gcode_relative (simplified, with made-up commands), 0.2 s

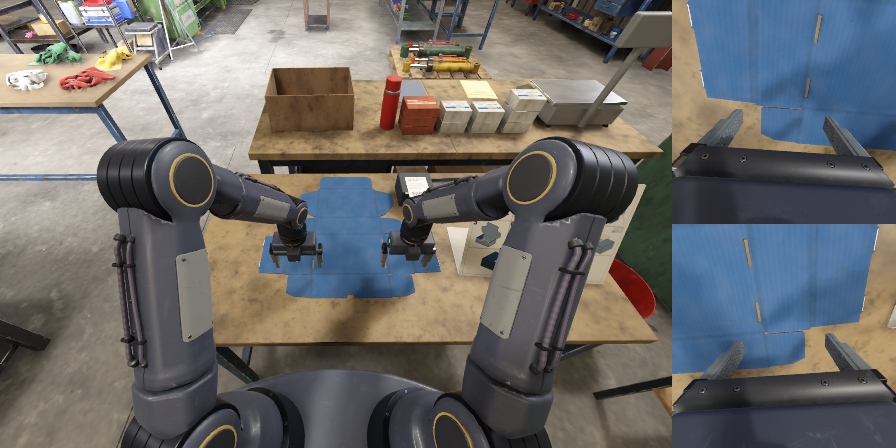R 467 -197 64, -1 0 -100, 1 -100 0, 110. L 465 106 64, 0 0 -100, 0 -100 0, 110. Base. Head 0 50. Camera 51 -1 737, 64 0 -77, 0 -100 0

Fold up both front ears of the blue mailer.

T1 G91 G1 X0.8 Y1.1 Z-1.8
T2 G91 G1 X1.4 Y-0.8 Z-2.4
